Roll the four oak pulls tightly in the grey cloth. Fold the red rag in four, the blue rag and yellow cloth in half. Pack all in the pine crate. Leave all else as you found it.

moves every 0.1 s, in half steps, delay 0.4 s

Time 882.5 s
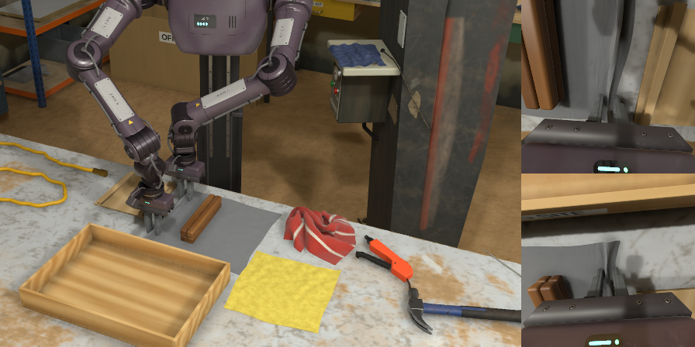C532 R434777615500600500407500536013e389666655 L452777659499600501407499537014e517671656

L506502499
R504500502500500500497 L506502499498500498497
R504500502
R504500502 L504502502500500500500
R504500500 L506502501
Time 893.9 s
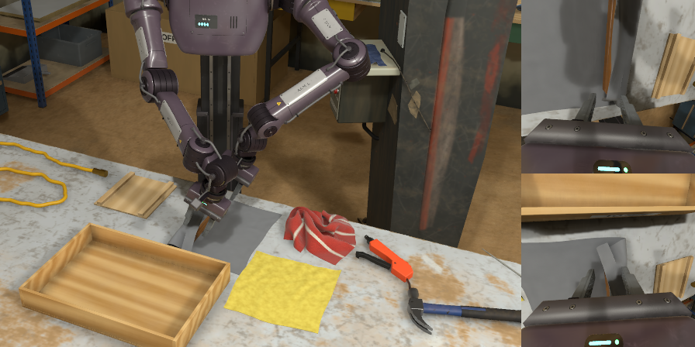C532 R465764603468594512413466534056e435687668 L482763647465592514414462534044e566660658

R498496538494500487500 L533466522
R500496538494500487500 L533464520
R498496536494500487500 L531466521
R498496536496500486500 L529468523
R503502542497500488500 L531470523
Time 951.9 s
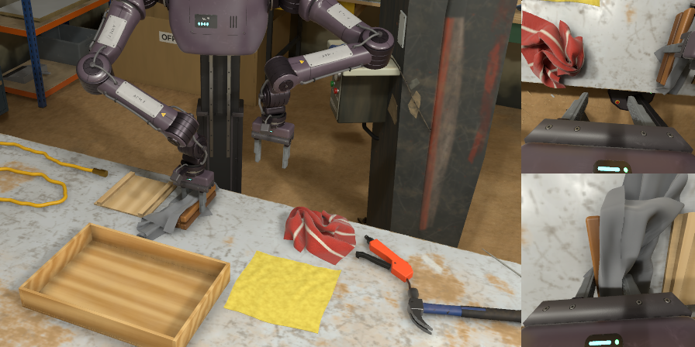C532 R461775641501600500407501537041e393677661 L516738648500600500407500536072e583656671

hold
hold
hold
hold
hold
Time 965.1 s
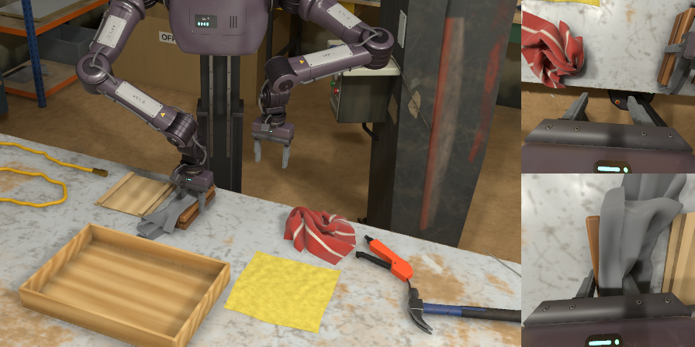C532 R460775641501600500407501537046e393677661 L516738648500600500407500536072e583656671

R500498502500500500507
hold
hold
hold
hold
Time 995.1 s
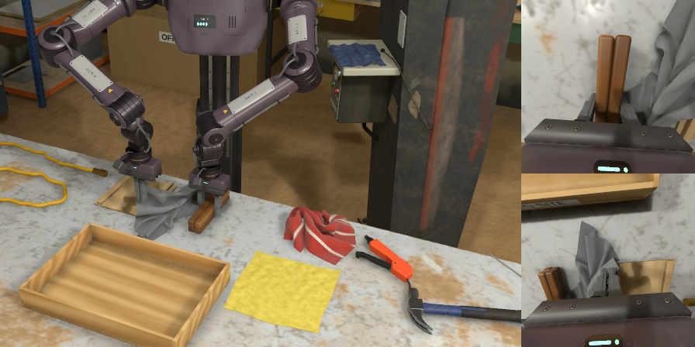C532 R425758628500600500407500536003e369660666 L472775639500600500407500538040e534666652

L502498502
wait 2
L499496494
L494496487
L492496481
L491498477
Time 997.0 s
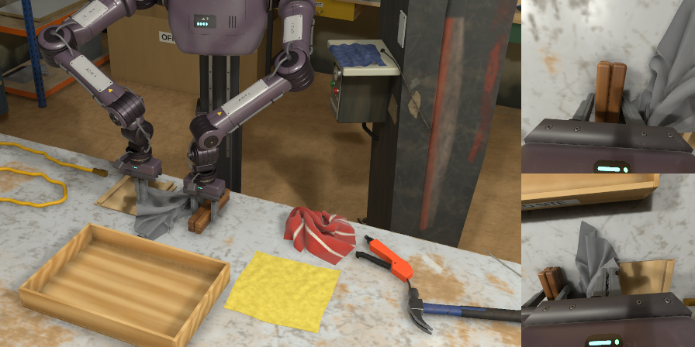C532 R425758628500600500407500536003e369660666 L469775631500600500408500538050e528665651

L502498502498500500495
hold
L502498502500500500500
hold
hold
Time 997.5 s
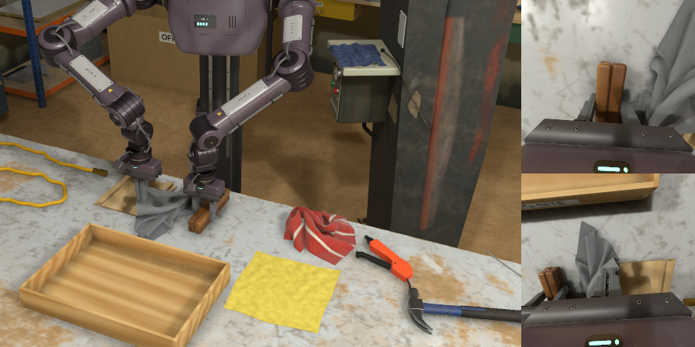C532 R425758628500600500407500536003e369660666 L469775631500600500408500538040e528665651

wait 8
L500498504
hold
hold
L502498502
hold
hold
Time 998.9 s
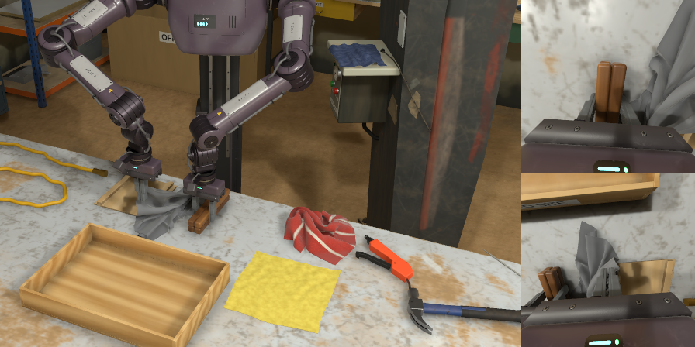C532 R425758628500600500407500536003e369660666 L468775631500600500408500538040e528665651

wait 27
L504498502
L512498501
L520498498
L524498495
L526498495
L525498493
L523496493
L524496495
L524498495
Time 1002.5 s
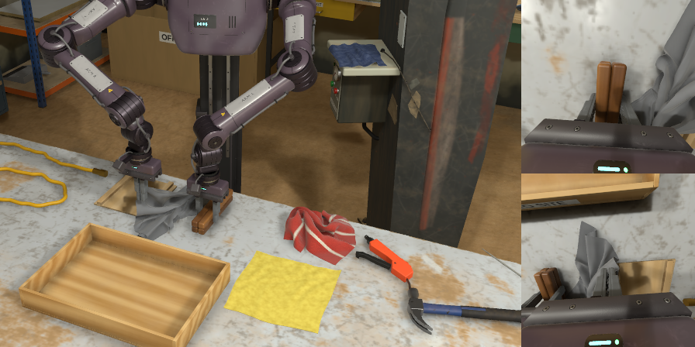C532 R425758628500600500407500536003e369660666 L472775630500600500408500538040e532665651

L524498495
L522496497
L514496500
hold
hold
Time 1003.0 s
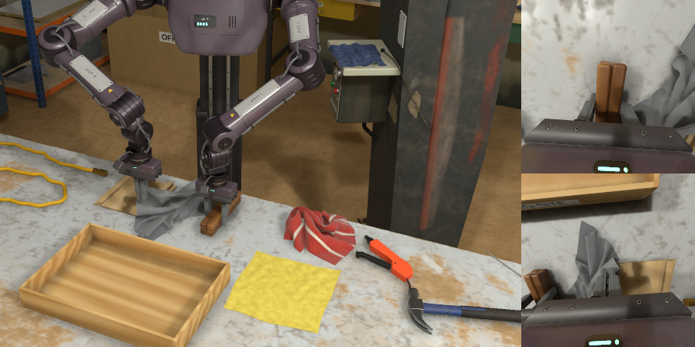C532 R425758627500600500407500536003e369660666 L478775628500600500408500538040e536664651

hold
hold
hold
hold
hold
L522498495
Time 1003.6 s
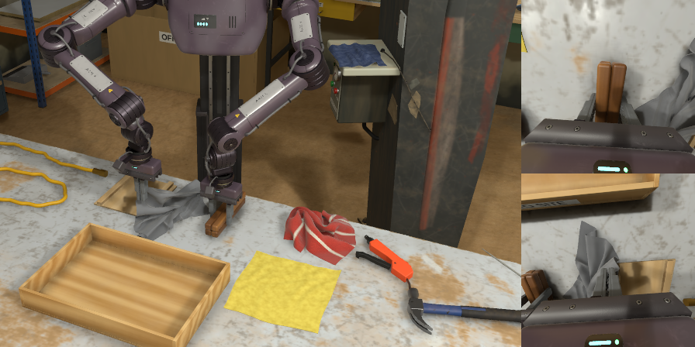C532 R425758628500600500407500536003e369660666 L481775628500600500408500538040e538663651

L541498491
L551496488
L551496488e526486499
L549498488500498500500
L547498491
L547498491
L549496488
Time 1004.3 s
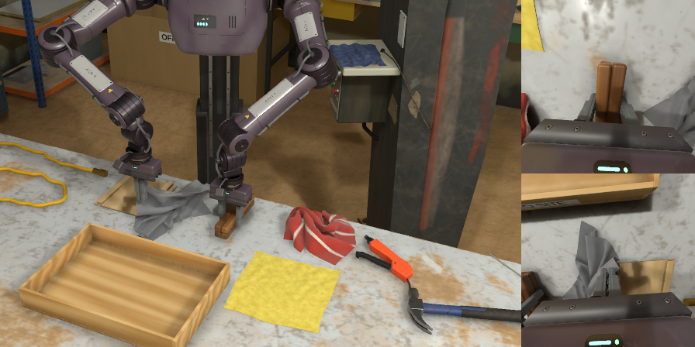C532 R425758628500600500407500536003e369660666 L489775625500600500407500538040e543662651

L549496488
L549498488
L547498491500498500500
L545498491
L532498494
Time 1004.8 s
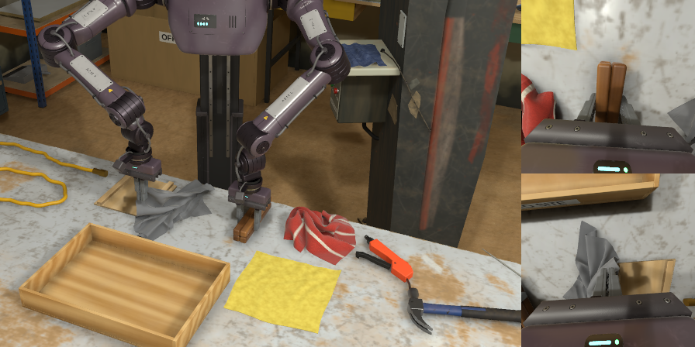C532 R425758628500600500407500536003e369659666 L503775621500600500407500537040e553659652

L516498498
L510498499
L508498499
hold
L502498502
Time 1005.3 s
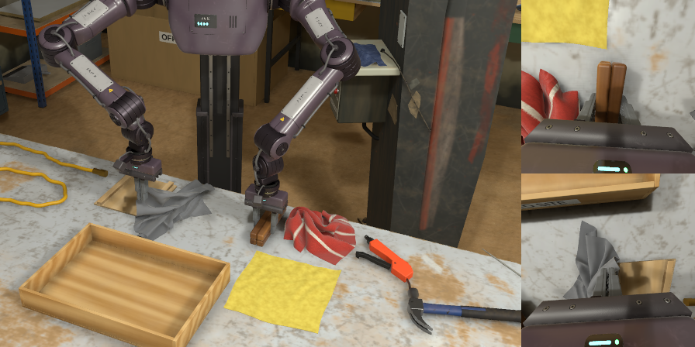C532 R425758628500600500407500536003e369659666 L513775619500600500407500537040e559657654

hold
hold
hold
L500498502500500500510
L500498502500500500509
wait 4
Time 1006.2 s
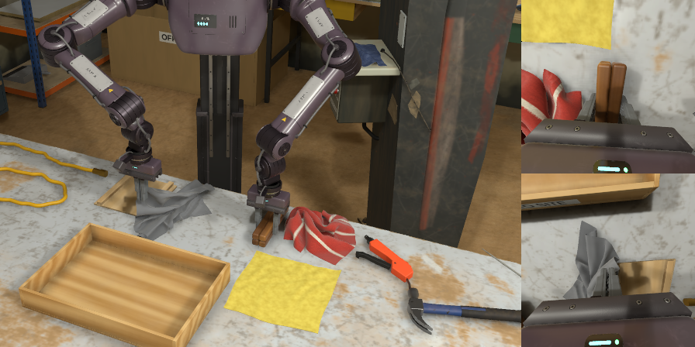C532 R425758628500600500407500536003e369659666 L514775618500600500407500536040e559657654

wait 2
L502480504
L502464504
L500456502
L500458502
L500456502
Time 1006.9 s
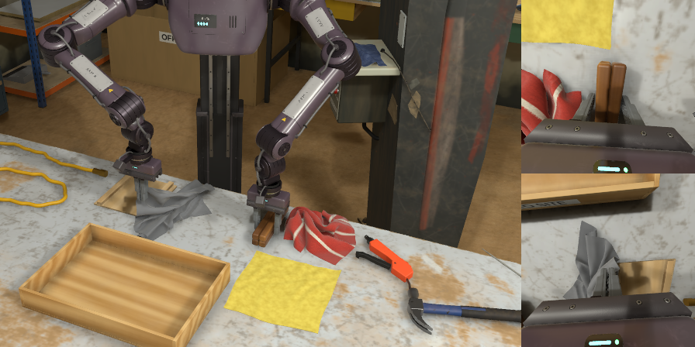C532 R425758628500600500407500536003e369659666 L514774618500600500407500537049e560657654

L497460508500500500485
L476472537
L454484570
L443490583e485506494
L441490583e479506490
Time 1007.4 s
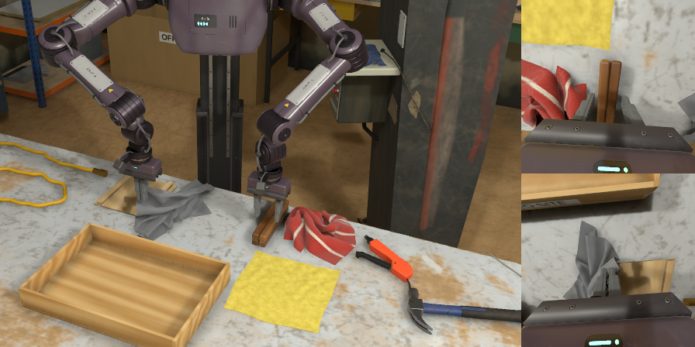C532 R425758628500600500407500536003e369659666 L513762619500600500407500536049e564650654

L441490583
R500498502 L443490585
L443490583
L443490583
L443492585
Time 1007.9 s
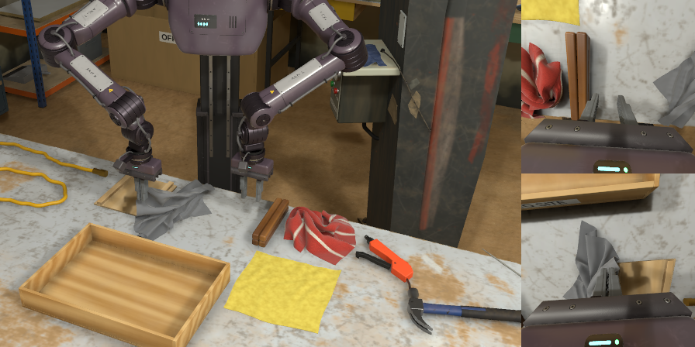C532 R425758628500600500407500536003e369660666 L500759637500600500407500536034e563651653

L445492579
L457504559
L470516540
L477522531
L479520527
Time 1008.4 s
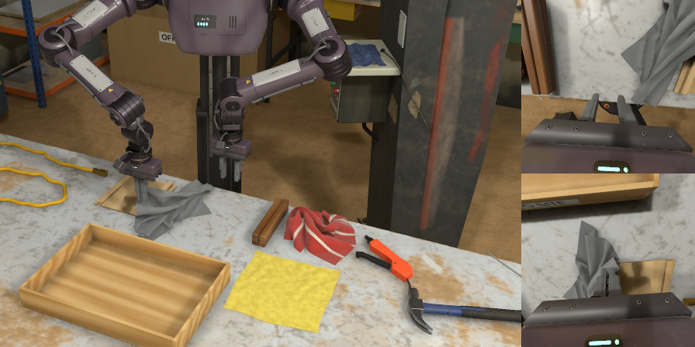C532 R425758628500600500407500536003e369660666 L483757662500600500407500536034e550658651

L488512517
hold
hold
hold
R500512502500500500490
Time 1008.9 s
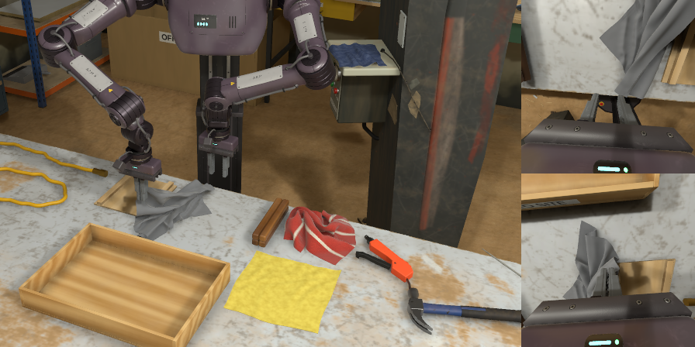C532 R425758628500600500407500536003e369660666 L476761669500600500407500536034e543663651

R500528502
R500534504
R500530502498500500519
R500518502
hold
hold
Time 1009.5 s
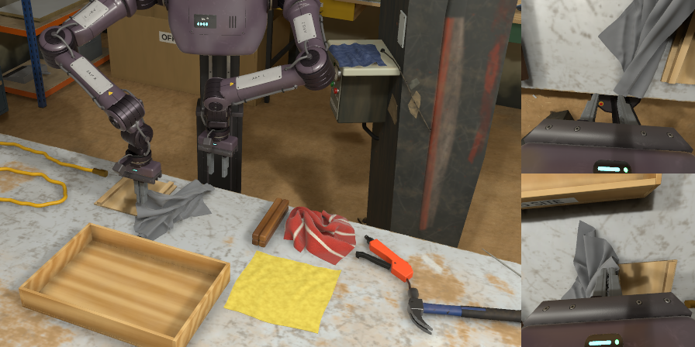C532 R425761628500600500407500536003e370661666 L476761670500600500407500536034e542664651

hold
hold
hold
hold
hold
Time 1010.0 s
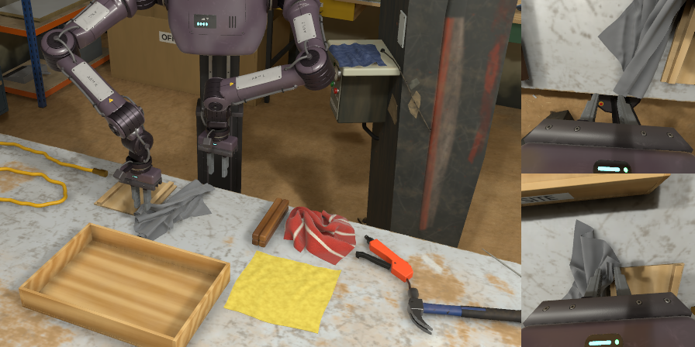C532 R425765628500600500407500536022e370663666 L476761670500600500407500536034e542664651

hold
R502496502
R504496502
hold
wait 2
R501496494500512500500 L491500475
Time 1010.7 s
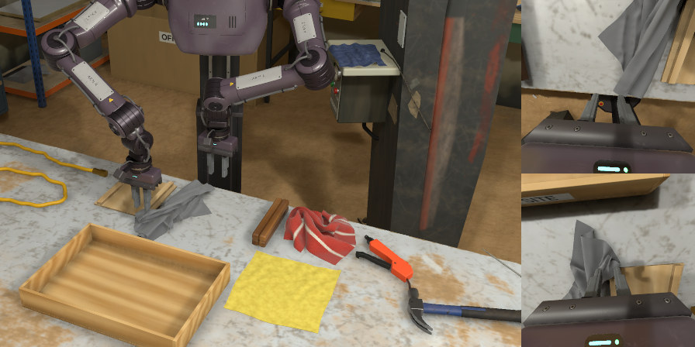C532 R425765628500600500407500536022e370663666 L476761670500600500407500536034e542664651

R502492486500526500500 L480502448
R504490481500530500500 L477504436
R504488479500530500500 L477504438
R504488481500530500500 L477502438
R504490483500530500500 L479500442500500500488
R504496483500532502500 L487502461
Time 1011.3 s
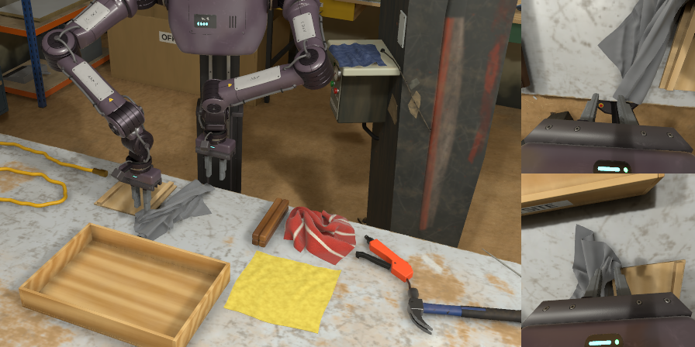C532 R425764626500600500411500545022e371663666 L474762664500600500407500536034e540663651

R506500481500532500500 L494504483
R506502481500532500500 L497504494
R504504483500534500500 L500504496
R506504483500534500500 L499504494
R506504483500532500500 L497504492
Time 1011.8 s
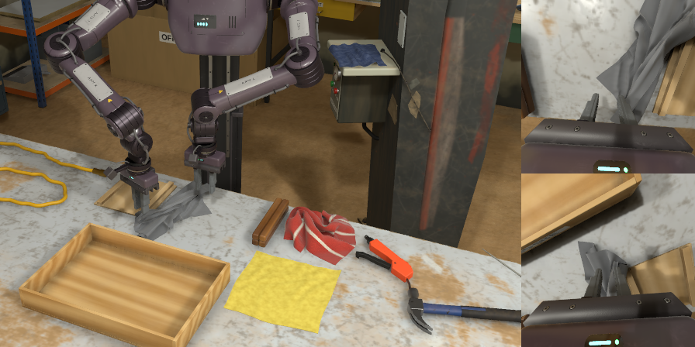C532 R426762620500600500428500569022e374664664 L468763648500600501407500536034e534661649

R506504481500532500500 L497502492
R504504481498534502500 L499502492
R506502481498534502500 L499504492
R506502481500532500500 L499504494
R506504483500532500500 L497502494
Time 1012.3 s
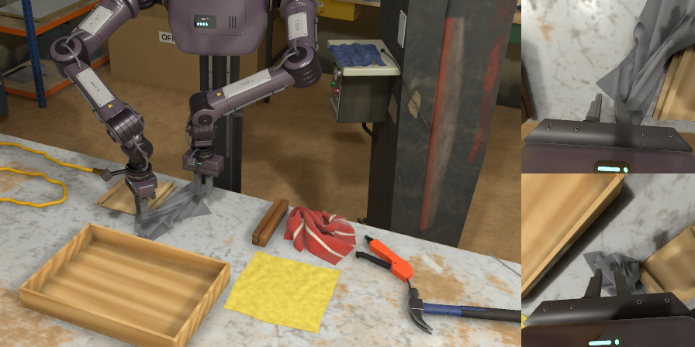C532 R427764614500600500456500590022e379667662 L466764645500600500407500536022e532662650

R506504483500532500500 L497502492
R506502481500532500500 L497504492
R506502483500530500500 L499504494
R503502492498520500500
R502500500 L502498500
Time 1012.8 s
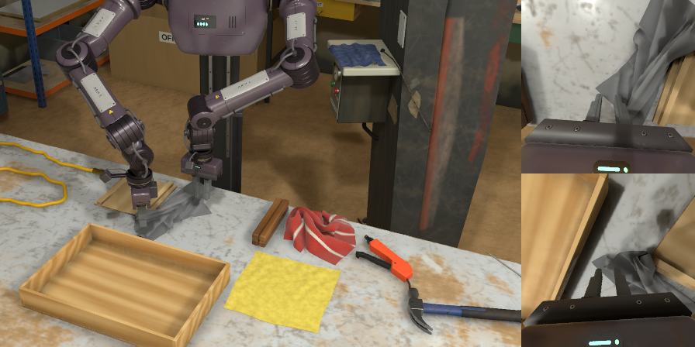C532 R428765608500600500486500599022e384669660 L465765643500600500407500536022e531662650

hold
hold
R502508498 L506510503
R501518494 L513522505498498500500
R501524492 L515526504e502506504
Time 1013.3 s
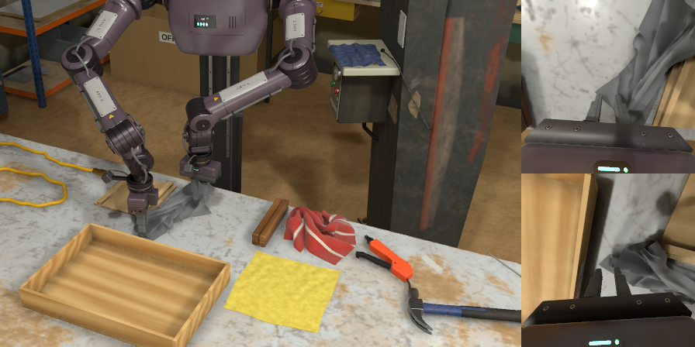C532 R429766605500600500504500600022e386670659 L465766642500600500407500536022e530662650

R503522492500502500500 L515524504500498500500
R503522492 L513524507500496500500
R501522494 L513524507
R500516498 L508518503
R502512502 L504512502
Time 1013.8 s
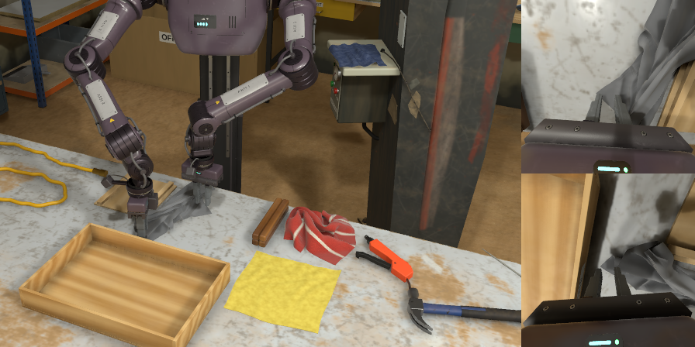C532 R429770604500600500504500600022e388671659 L467770642500600500407500535022e531664650

R502510504 L500510502
R500508504 L500508502
R500504502
L502500502
hold
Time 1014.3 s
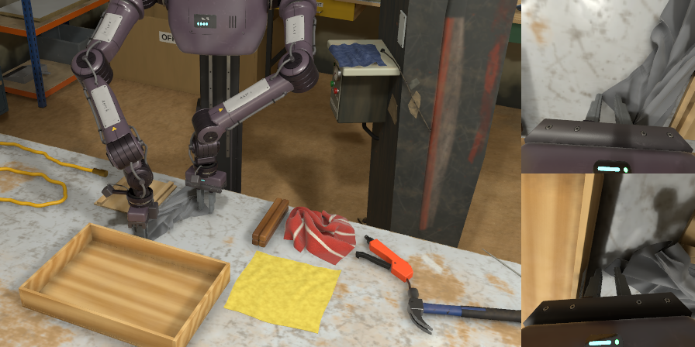C532 R429776602500600500505500600022e393673658 L469776642500600500406500534022e531667652

hold
R502500504 L502500504
L502502502
R502500504 L502502502
hold
hold
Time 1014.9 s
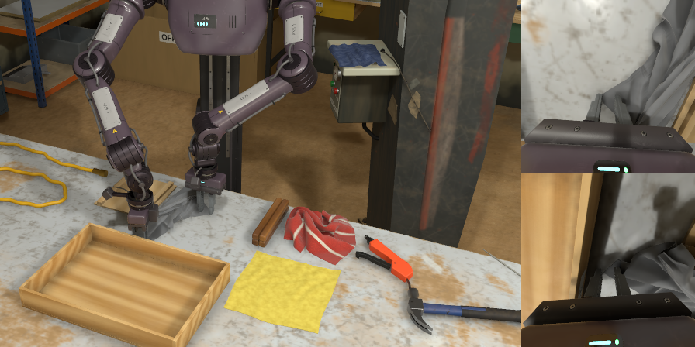C532 R429777602500600500505500600022e394673658 L469777642500600500406500534022e530667652

R500500502500500500497 L502502502500500500497
hold
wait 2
R500500502500502500497 L502502502500500500497
hold
hold
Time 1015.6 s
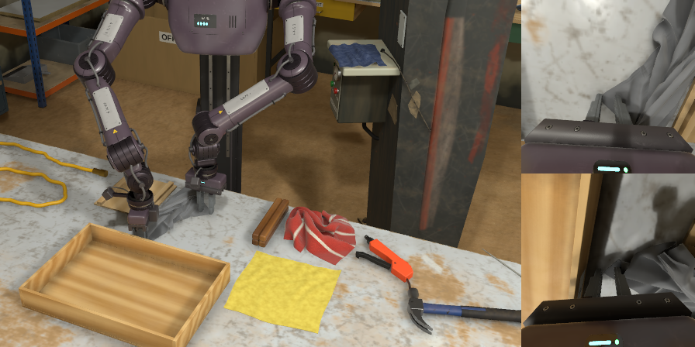C532 R429777602500600500505500600022e394673658 L469777642500600500406500534018e530667652

R502500502500500500497 L502502502500500500497
hold
hold
R500500504500500500497 L502502502500500500497
hold
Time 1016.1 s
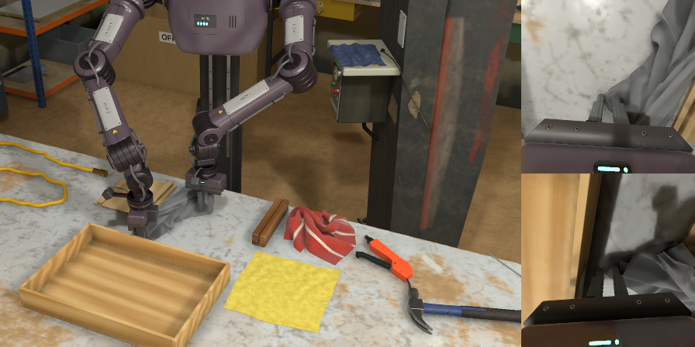C532 R429777602500600500506500600016e394673658 L469777642500600500406500534016e530667652

hold
R498500502498500502497 L502502502498498500497
hold
R500500502500500500497 L502502504500500500497
hold
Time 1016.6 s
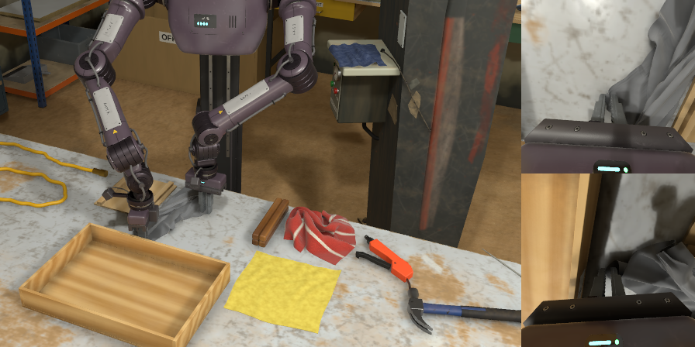C532 R429777602501600501506499600010e394673658 L469777642500600500406500534010e530667652

L502502502
hold
hold
L502502502500500500506
hold
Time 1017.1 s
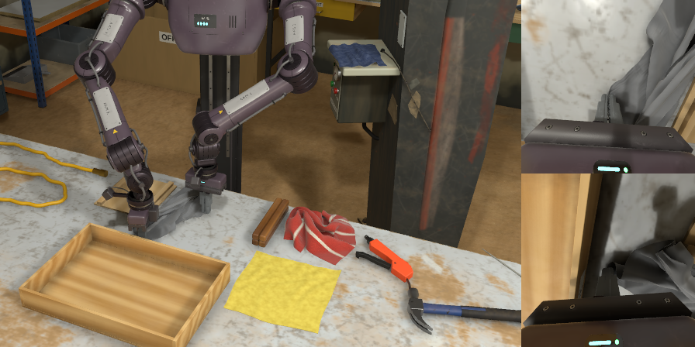C532 R429777602500600500506500600000e394673658 L469777642500600499406500533002e531667652

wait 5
R500488504
R500478504
R500472502
R500474502500500500520
R500484502
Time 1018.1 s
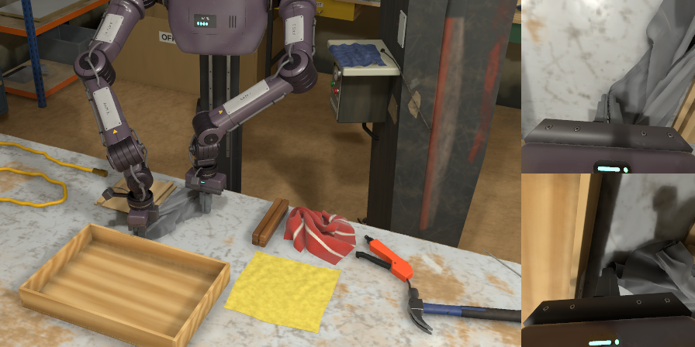C532 R429777602500600500506500600000e393673658 L469777642500600499406500533002e531667652

hold
hold
hold
hold
hold
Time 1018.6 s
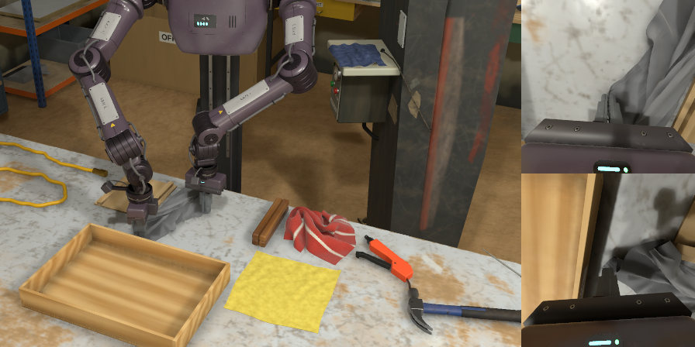C532 R429772602500600500506500600000e391672658 L469777642500600499406500533002e531667652

hold
R504502504500506500500
R505508506500512500500
R505512506498514502500
R505512506498514502500
R505510506500508500500
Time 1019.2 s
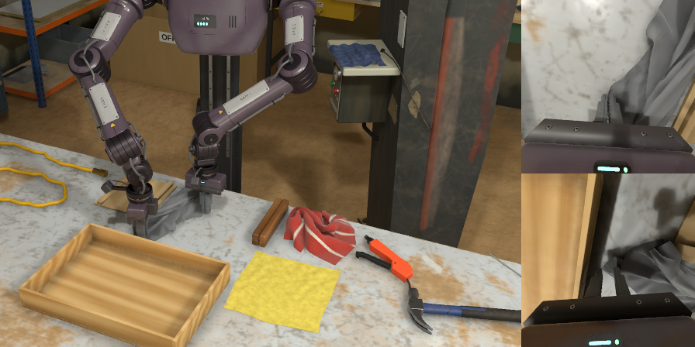C532 R429772602500600500506500600020e391672658 L469777642500600499406500533002e531667652

R502508504
R500506502
R500506502
R502506502
R502506502
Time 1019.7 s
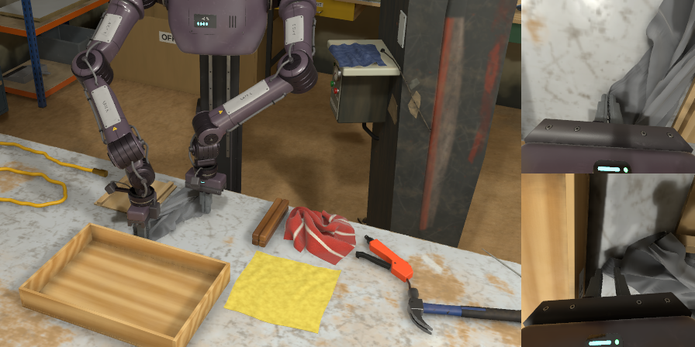C532 R430775603500600500516500599020e393674659 L469777642500600499406500533002e531667652

hold
hold
R500502502500500500497
hold
hold
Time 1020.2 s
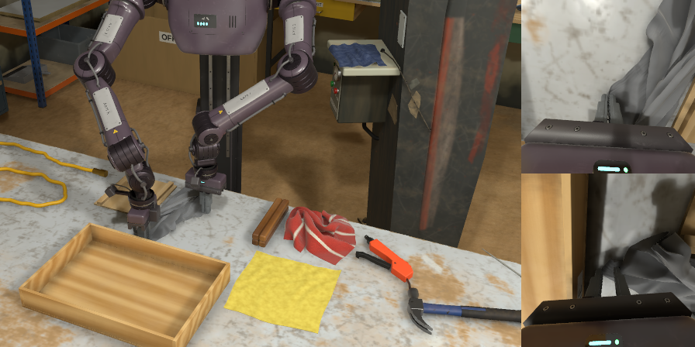C532 R430777602500600500516500599020e394674658 L469777642500600499406500533002e530667652

hold
hold
hold
R500502504498500500497
hold
